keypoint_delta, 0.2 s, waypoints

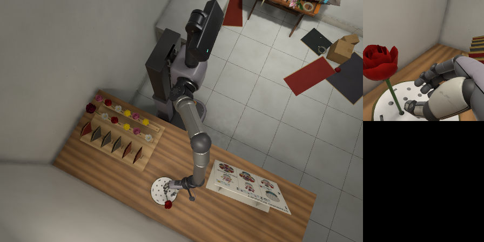R -59 1246 -124, -37 73 -58, -92 -18 35, 22, tips 12 22 105, 18 57 106, 3 56 105, -11 57 103. Base. Camera 1427, 1 97 23, 100 -1 0

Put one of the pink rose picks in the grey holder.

R501500500504501498495500501t500500500i500500499m500500500r500500500 B479500499
